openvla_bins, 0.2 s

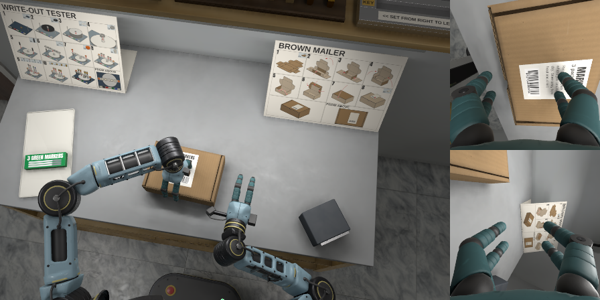R 60 114 1194, 22 -70 68, 8 -68 -73, 57, tips 18 -37 131, 19 37 131, -19 37 131, -19 -37 131. L -155 98 1286, -2 41 91, 33 -86 40, 102, tips 18 59 131, 19 -59 131, -19 -59 131, -19 60 132. Base. Camera 2165, -2 -33 -94

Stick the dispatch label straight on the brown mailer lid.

128 128 128 128 128 128 133 128 128 128 128 128 128 128 128 128 128 128 128 128 131 134 128 128 128 234 128 128 128 128 128 128 128 128 128 128 128 128 128 128 128
